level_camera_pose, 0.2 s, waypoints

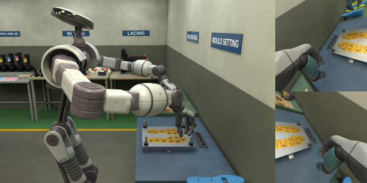R 249 542 1146, 1 100 -1, 83 0 56, 25, tips 21 35 153, 34 81 154, 9 81 154. L 248 542 1723, 0 100 0, -82 0 57, 25, tips 22 -35 154, 34 -81 155, 9 -80 154. Base. Camera 1547, 0 26 97, 100 1 0
R562636537501600499583500556025t500500500i500500500m500500500 L562636681500600500418500557025t500500500i500500500m500500500 B500500500

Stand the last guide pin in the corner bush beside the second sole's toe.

R560636531500600500583501556025m500501500 Lt500500499i500500499
